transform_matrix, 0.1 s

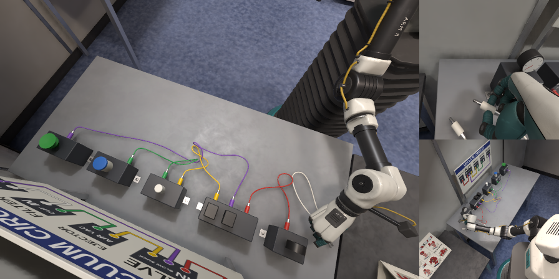R 621 -364 73, 30 17 -94, 53 -85 1, 2, tips 18 34 106, 19 58 108, 6 44 66, -10 40 59, -21 40 53. Base. Camera 537 -709 718, -35 2 -94, 4 100 0
matrix: 0.792 0.531 0.301 0.621 0.502 -0.847 0.173 -0.364 0.347 0.014 -0.938 0.073; gripper: 0.002; thumb: 0.018 0.034 0.106; index: 0.019 0.058 0.108; middle: 0.006 0.044 0.066; ring: -0.010 0.040 0.059; little: -0.021 0.040 0.053
base: 0.000 0.000 0.000

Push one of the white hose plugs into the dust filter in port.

matrix: 0.830 0.447 0.334 0.582 0.425 -0.894 0.141 -0.368 0.361 0.025 -0.932 0.129; gripper: 0.000; thumb: 0.019 0.041 0.103; index: 0.021 0.048 0.103; middle: 0.006 0.045 0.064; ring: -0.010 0.041 0.057; little: -0.021 0.041 0.051
